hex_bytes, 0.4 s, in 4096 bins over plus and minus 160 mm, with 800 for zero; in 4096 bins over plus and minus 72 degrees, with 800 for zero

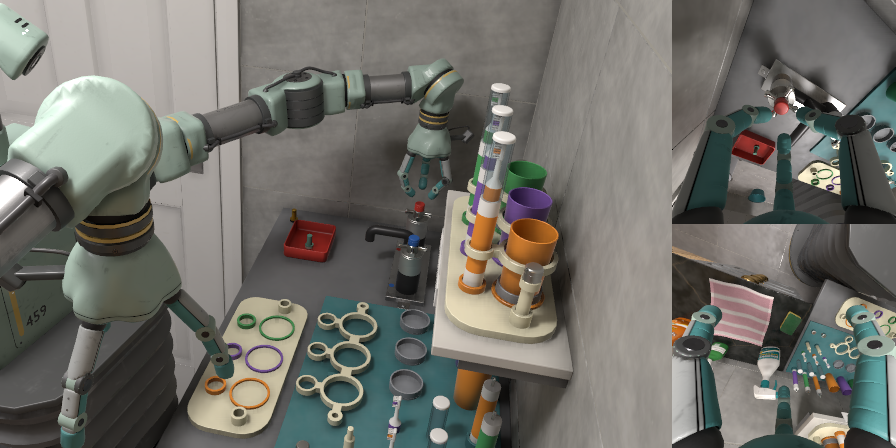R -158 444 434, 0 100 0, 37 0 93, 142, tips 0 -82 147, 71 41 147, -71 41 147. L 229 661 1215, 0 100 -1, 77 0 -64, 33, tips 0 25 146, 21 -12 146, -21 -12 147. Base. Camera 841, 3 53 85, 100 -7 0

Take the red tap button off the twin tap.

8017FE8008008008000008008008008008008008008008007FE7FB803800800800C35800800800800800800800800800800800800
